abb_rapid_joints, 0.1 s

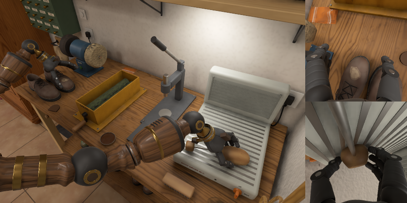R joints 53 30 35 -11 -56 -31, 731 -703 906, 37 -59 -72, 92 33 20, 69, tips 0 -46 145, 23 37 147, 0 40 147, -23 31 147. L joints 34 16 85 40 -96 17, 685 253 926, 36 -42 -84, -93 -26 -27, 126, tips 0 76 145, 23 -74 147, 0 -74 147, -23 -74 147. Torso joints 742. Camera 236 -714 1550, 59 45 -67, 59 -81 -3
T_ROB_R: MoveAbsJ [53.3,30.0,34.6,-10.6,-56.2,-31.3], vmax, fine, tool0;
T_ROB_R: g_MoveTo 68.7;
T_ROB_R: Set_thumb [0.0,-46.0,144.8];
T_ROB_R: Set_index [23.0,37.4,146.8];
T_ROB_R: Set_middle [0.0,40.4,146.6];
T_ROB_R: Set_ring [-23.0,30.7,146.7];
T_ROB_L: MoveAbsJ [33.7,15.6,84.6,40.2,-95.6,17.3], vmax, fine, tool0;
T_ROB_L: g_MoveTo 126.1;
T_ROB_L: Set_thumb [0.0,75.8,144.9];
T_ROB_L: Set_index [23.0,-74.1,146.5];
T_ROB_L: Set_middle [0.0,-74.1,146.5];
T_ROB_L: Set_ring [-23.0,-74.1,146.5];
Set_torso [742.2];

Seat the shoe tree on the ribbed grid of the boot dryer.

T_ROB_R: MoveAbsJ [53.3,30.0,34.5,-10.6,-56.1,-31.3], vmax, fine, tool0;
T_ROB_R: g_MoveTo 92.6;
T_ROB_R: Set_thumb [0.0,-60.6,144.8];
T_ROB_R: Set_index [23.0,56.0,146.8];
T_ROB_R: Set_middle [0.0,55.9,146.6];
T_ROB_R: Set_ring [-23.0,54.8,146.7];
